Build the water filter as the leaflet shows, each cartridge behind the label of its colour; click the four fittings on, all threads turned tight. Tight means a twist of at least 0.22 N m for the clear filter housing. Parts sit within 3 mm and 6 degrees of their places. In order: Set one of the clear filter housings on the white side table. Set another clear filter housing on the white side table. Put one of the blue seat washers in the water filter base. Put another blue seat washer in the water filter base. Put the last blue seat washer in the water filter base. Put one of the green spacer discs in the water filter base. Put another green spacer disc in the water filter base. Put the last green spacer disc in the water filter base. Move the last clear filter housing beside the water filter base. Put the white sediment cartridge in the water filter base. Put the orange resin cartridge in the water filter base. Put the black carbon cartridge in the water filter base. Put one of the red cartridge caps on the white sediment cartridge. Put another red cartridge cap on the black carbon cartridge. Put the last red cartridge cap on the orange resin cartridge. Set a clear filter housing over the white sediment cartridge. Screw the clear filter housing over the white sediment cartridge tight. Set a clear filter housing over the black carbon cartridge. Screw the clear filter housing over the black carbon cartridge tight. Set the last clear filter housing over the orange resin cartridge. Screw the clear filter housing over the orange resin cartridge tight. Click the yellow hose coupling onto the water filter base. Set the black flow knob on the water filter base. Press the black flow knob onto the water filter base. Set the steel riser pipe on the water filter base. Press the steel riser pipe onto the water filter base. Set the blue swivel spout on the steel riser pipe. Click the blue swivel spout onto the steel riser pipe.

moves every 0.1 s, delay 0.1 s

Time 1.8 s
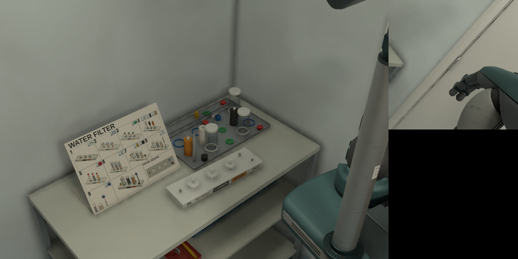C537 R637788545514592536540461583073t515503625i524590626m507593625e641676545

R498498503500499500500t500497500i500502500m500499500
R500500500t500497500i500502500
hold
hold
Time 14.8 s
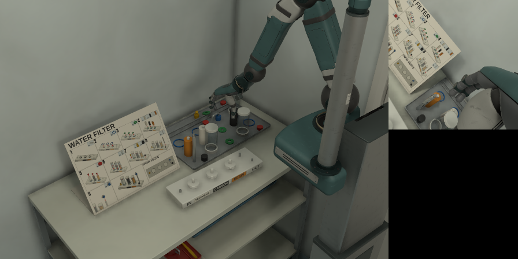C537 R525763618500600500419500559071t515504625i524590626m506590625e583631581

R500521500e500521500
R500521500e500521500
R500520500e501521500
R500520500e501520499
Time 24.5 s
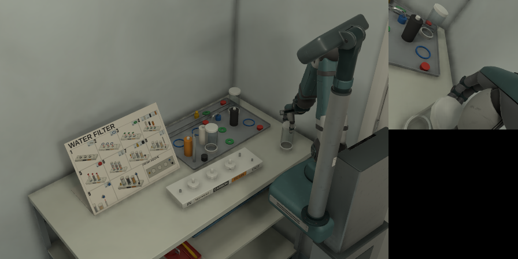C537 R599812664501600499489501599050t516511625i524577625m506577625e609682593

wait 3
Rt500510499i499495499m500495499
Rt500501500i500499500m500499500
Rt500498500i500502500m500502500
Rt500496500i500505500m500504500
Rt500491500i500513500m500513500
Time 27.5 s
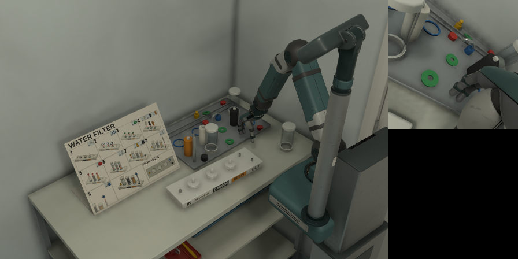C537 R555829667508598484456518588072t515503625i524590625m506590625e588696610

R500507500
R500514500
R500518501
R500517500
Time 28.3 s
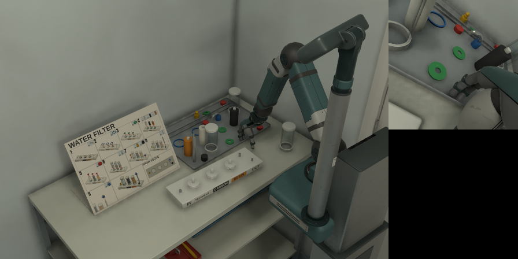C537 R556837666508598484456517588073t515503625i524590625m506592625e585701615

R506500490
R506500490m500496500
R505501490
R505501491m500495500
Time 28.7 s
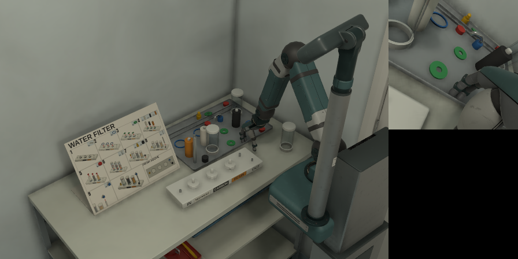C537 R558837662508599485456517588073t515503625i524590625m507593625e586700614

R504500493
R502500496m499494500
hold
hold
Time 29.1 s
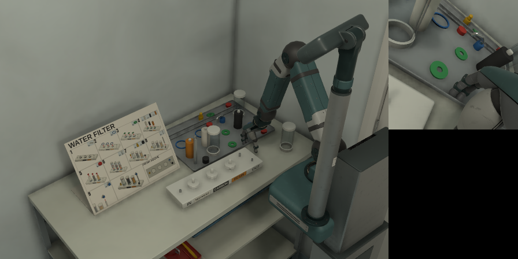C537 R559837660508599485456517588073t515503625i524590625m506592625e586699613

R502500497m500495500
R503500495m500495500
R503500494m500494500
R503500494
R501500496
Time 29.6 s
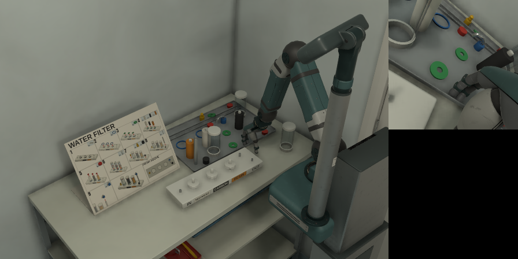C537 R559837658508599485456517588072t515503625i524590625m506590625e586699612

R500500499
hold
R500500501m500497500
Rm500498500
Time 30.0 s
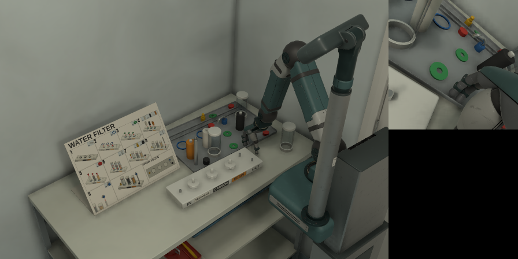C537 R560837657508598484456517588071t515503625i524590625m506588625e586699612

Rm500499500
R500498500m500500501
R500489501m500501500
R500479504m500501500
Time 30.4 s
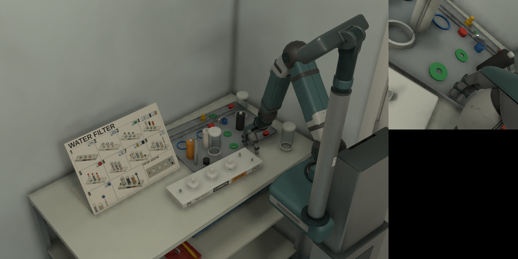C537 R559836658508598484456518588071t515503625i524590625m506588626e586699612

R499469513501501500500m500502500
R497464523502502501500m500502500
R496466533502503501500
R496471539503503501500
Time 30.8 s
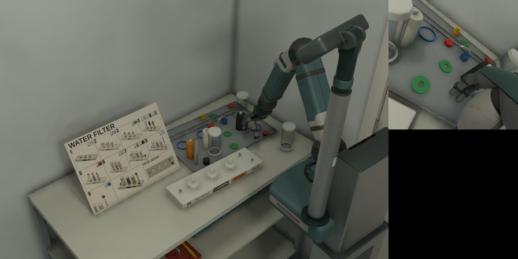C537 R559823665507599486458516589072t515503625i524590625m506590626e590693606

R496474543503503501500
R496477544503503501500
R496478545504503501500
R496478545504502502500
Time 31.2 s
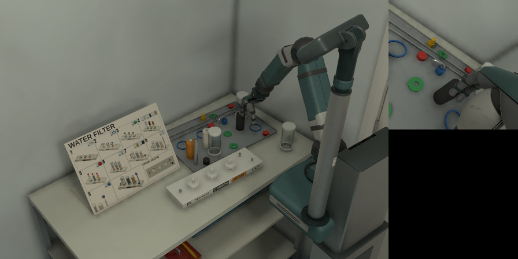C537 R557812683504599489462511592072t515503625i524590625m506590626e592692607

R496478545504502501500
R496478545504502501500
R495479545504503502500
R495480545504503502500
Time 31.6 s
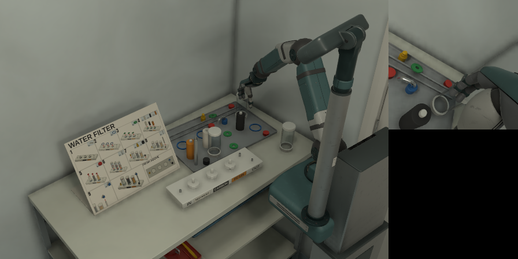C537 R555803702502600495464506593072t515503625i524590625m506590626e593696612

R496486545504502501500
R496495543504501501500
R497507530
R499516515
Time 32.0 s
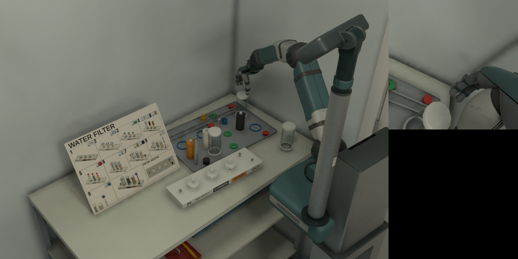C537 R553799721500600499467501594072t515503625i524590625m506590626e592704620

R500513505
hold
hold
hold
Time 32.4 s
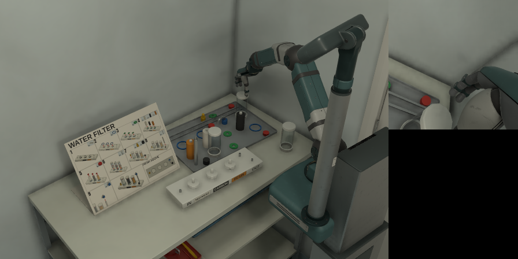C537 R552803723501600500467500594072t515503625i524590625m506590626e591708624

R501509500
R501518500500501501500
R501521500
R501518500
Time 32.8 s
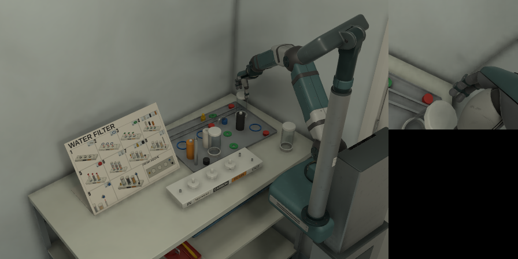C537 R553808723500600500468500595072t515503625i524590625m506590626e590710625

R501512499
hold
hold
Rt500504500i500494500m500495500
hold
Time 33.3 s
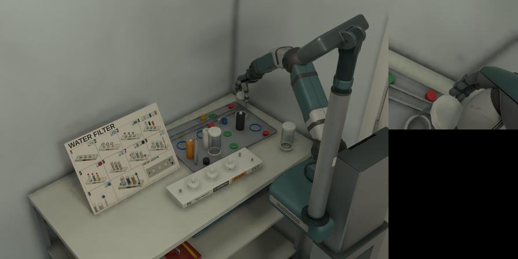C537 R553812723500600500468500595072t515503625i524590625m506590626e590712626

Rm500495500
Rt500504500i500495500m500495500
Ri500495500m500495500
Rt500504500i500495500m500495500
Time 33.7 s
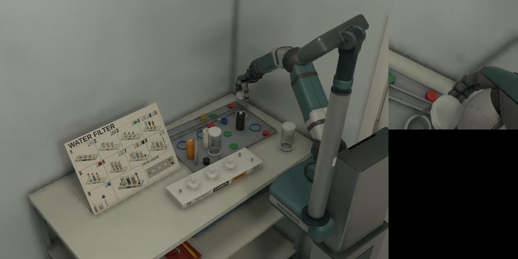C537 R553812723500600500468500595062t515507625i524584625m506584626e590712626

Rt500504500i500495500m500495500
Rt500504500i500495500m500495500
Rt500499500i499500500m500499500
Rt500507500i499498500m500497499
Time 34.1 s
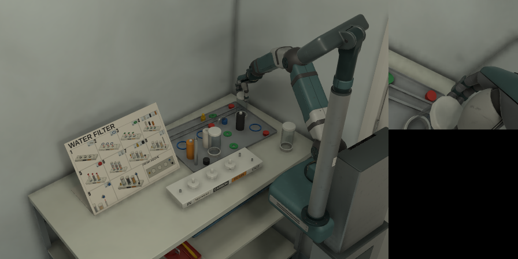C537 R553812723500600500468500595054t515510625i524579625m506579626e590712626

Rt500516498i499494499m500494498
Rt501522497i500491499m500491497
Ri500491499
Rt501520497i499488498m500488497
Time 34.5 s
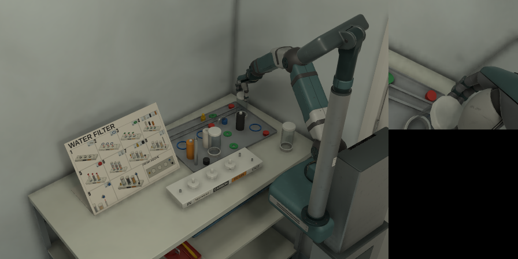C537 R553812723500600500468500595051t515512624i524579625m506579625e590712626

Rt501520497
hold
hold
R500487500
R500473500
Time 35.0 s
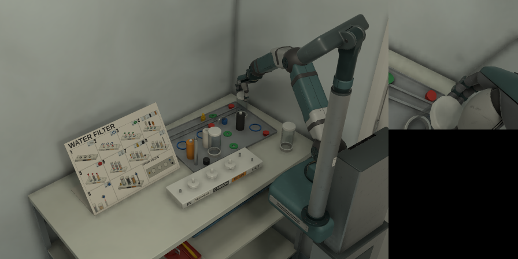C537 R553811723500600500468500595051t515512624i524578625m506578625e590712626

R500459499
R501452497
R505450488500500500500
R511456477
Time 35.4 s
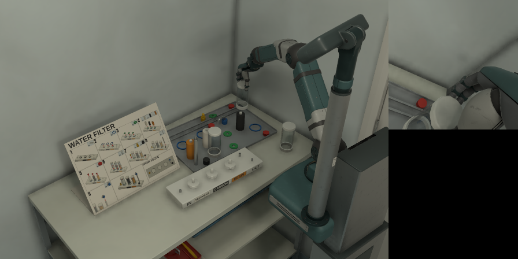C537 R553794722500600500468500595051t515512624i524578625m506578625e592705621

R517473464
R521491456500501500500
R522504452
R522509451499501500500
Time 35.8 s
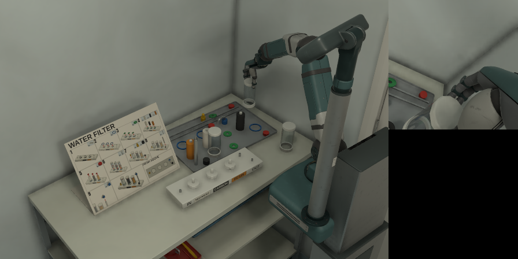C537 R560785706500600501469499595051t515512624i524578625m506578625e597692608

R523511451499501500500
R523512450499502500500
R523512451
R523512452499502500500
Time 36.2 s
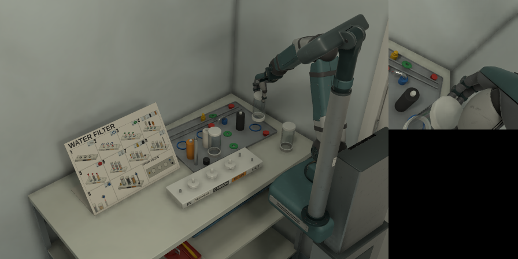C537 R570789685499600501471499596051t515512624i524578625m506578625e602683594

R523514452
R522517453499502500500
R519526460
R515534468499501499500
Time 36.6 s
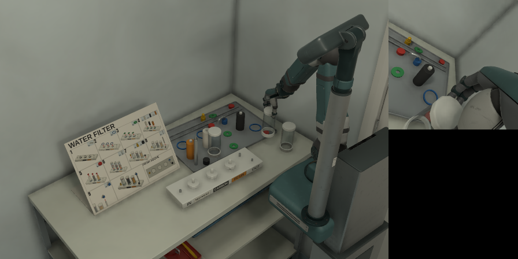C537 R579796665499600501474499596051t515512624i524578625m506578625e606678582

R509534481
R505529491
R502517497
hold
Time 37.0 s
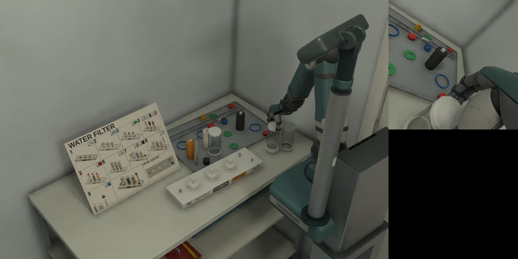C537 R582809658500600500474500597051t515512624i524578625m506578625e605680587

hold
hold
hold
hold
R500502501
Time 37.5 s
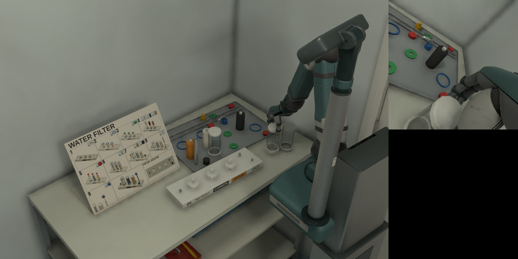C537 R582810658500600500474500597051t515512624i524578625m506578625e605681589

R499505502500501501500
R499507502
R499506502499500500500
R500503501
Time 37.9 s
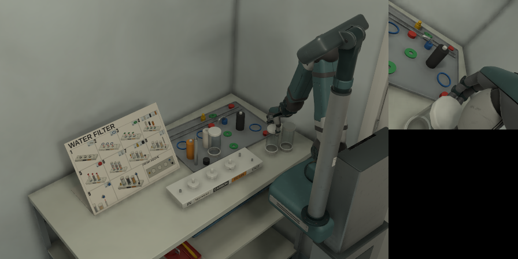C537 R582812658499600500475500597051t515512624i524578625m506578625e604682591

R500501500500500500500
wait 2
Rt501516498i500492499m499492498
Rt500505500i500497500m500497500
Rt500499500i500501500m500501500
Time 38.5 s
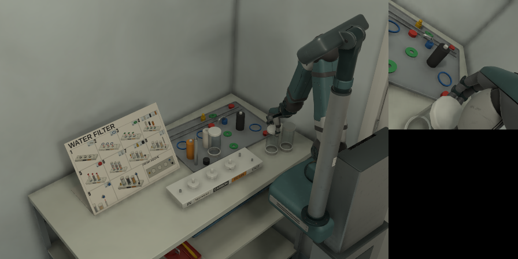C537 R582813658500600499475500597051t515511624i524578625m506578625e604682592

Rt500497500i500503500m500503500
Rt500496500i500505500m500505500
Rt500491500i500512500m500513500
Rt500493500i500510500m500510500
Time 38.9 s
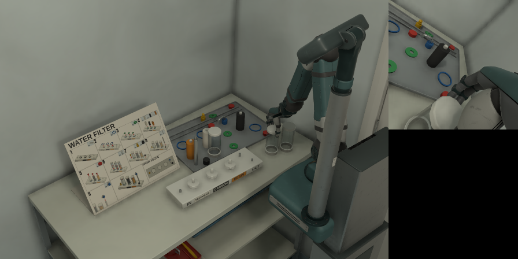C537 R582813658500600499475500597059t515508624i524582625m506582625e604682592

Rt500497500i500506500
hold
hold
R500494500
R500488500
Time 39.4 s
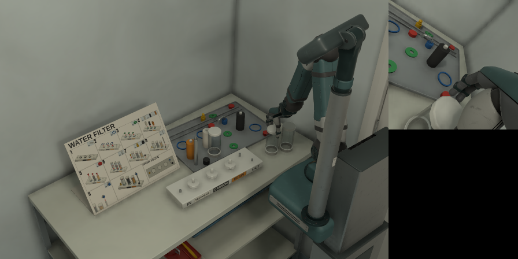C537 R582813658500600499475500597072t515503625i524590625m506591625e604682592

R500486500
R500487500
R500492501
R500497500
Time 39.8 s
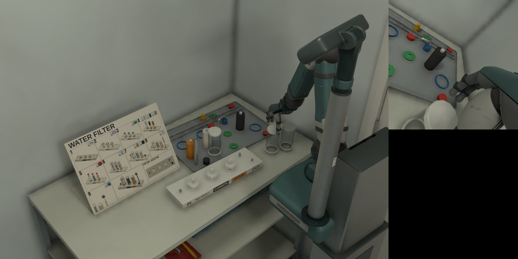C537 R582808658499600500475500597072t515503625i524590625m506591625e605680587

hold
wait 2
Rt500499500i499503500m500494499
Rt500494500i496508500m499478491
Rt500489499i493512499m499458470
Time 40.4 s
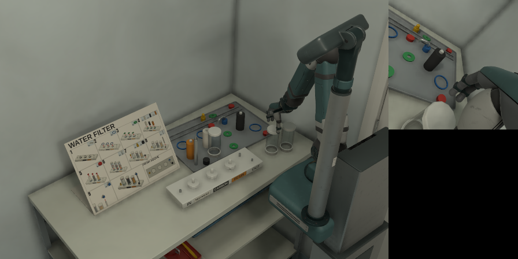C537 R582807658499600499475500597072t515503625i524591625m506590625e606680586

Rt500487499i493512499m500461455
Rt500490499i495508499
hold
Rm500498493
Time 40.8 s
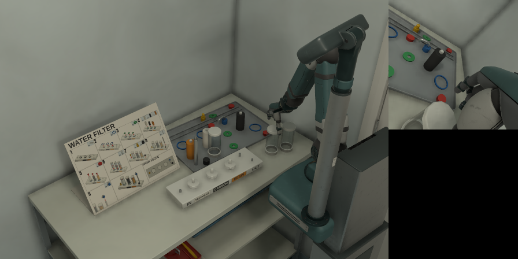C537 R582807658499600499475500597071t515489623i516605624m506545583e606680586

Rm500499495
R500498500t500505501i499495501m500500496
R500488501t500515501i499487501
R499478505t500516500i500488501
